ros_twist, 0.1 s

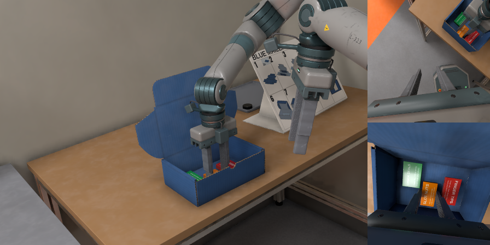R 578 50 800, 0 0 -100, -77 -64 0, 44. L 396 289 1013, 17 0 -98, 0 -100 0, 50. Base. Camera 532 1077 1402, 11 -92 -38, -99 -8 -10

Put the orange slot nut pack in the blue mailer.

right_twist: {linear: {x: 0.000, y: 0.000, z: 0.000}, angular: {x: 0.00, y: 0.00, z: 0.00}}
right_gripper: {position: 0.059}
left_twist: {linear: {x: 0.000, y: 0.000, z: 0.000}, angular: {x: 0.00, y: 0.00, z: 0.00}}
left_gripper: {position: 0.050}
cmd_vel: {linear: {x: 0.000, y: 0.000}, angular: {z: 0.00}}
